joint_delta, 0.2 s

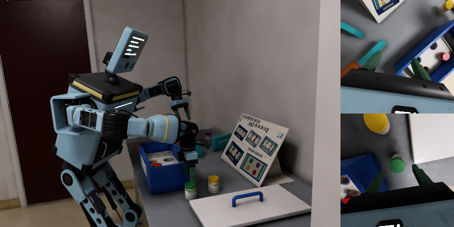R joints 115 29 -103 85 91 -77 20, 556 -160 104, -1 0 -100, 58 -82 0, 78. L joints 130 75 -92 140 86 -79 48, 398 274 257, 35 -13 -93, -32 -95 1, 80. Torso joints 418. Base. Camera 897 -1176 591, -37 91 -19, 93 36 -6

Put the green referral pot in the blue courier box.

L513533519471515451522500 B500500500
